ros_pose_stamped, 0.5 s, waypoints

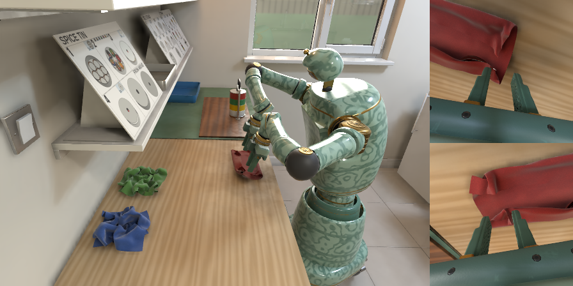R 474 -34 53, 32 0 -95, -6 100 -2, 33. L 471 160 64, 31 -1 -95, -7 100 -4, 32. Base. Camera 615 1111 676, 0 -88 -47, -100 -1 2
right_pose: {position: {x: 0.4736, y: -0.0340, z: 0.0526}, orientation: {x: -0.032, y: 0.986, z: -0.005, w: 0.162}}
right_gripper: {position: 0.0329}
left_pose: {position: {x: 0.4712, y: 0.1602, z: 0.0636}, orientation: {x: -0.040, y: 0.987, z: -0.014, w: 0.157}}
left_gripper: {position: 0.0322}
base: {forward: 0.0000, left: 0.0000, turn_left: 0.000}

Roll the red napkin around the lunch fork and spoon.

right_pose: {position: {x: 0.4387, y: -0.0354, z: 0.0678}, orientation: {x: -0.001, y: 1.000, z: 0.003, w: 0.002}}
left_pose: {position: {x: 0.4539, y: 0.1534, z: 0.0738}, orientation: {x: -0.001, y: 1.000, z: -0.008, w: -0.002}}
base: {forward: 0.0000, left: 0.0001, turn_left: 0.000}
